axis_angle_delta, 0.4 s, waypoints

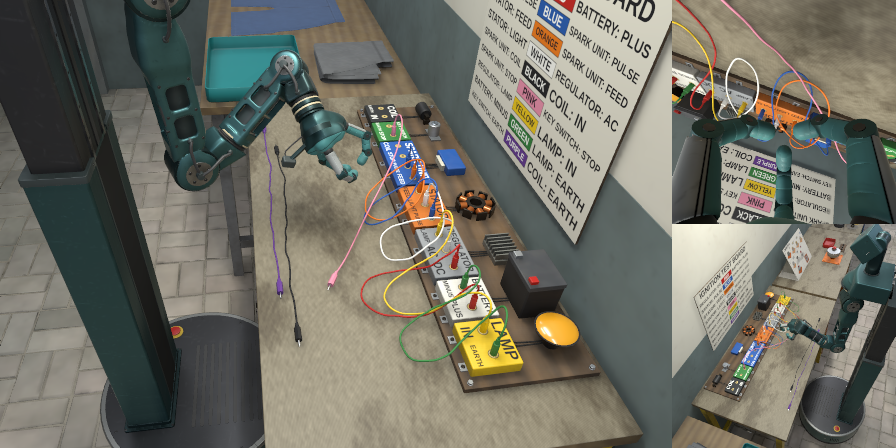R 421 -6 133, 61 -10 -79, 20 98 3, 24, tips 0 -20 136, 18 10 136, -18 10 136. Base. Camera 233 -894 755, 13 75 -65, 99 -14 3

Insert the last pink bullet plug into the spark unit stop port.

position: -2.5 -6.2 -0.7; rotation: -0.68 0.73 -0.02 25.4; thumb: 0.0 0.0 0.0; index: 0.0 0.0 0.0; middle: 0.0 0.0 0.0
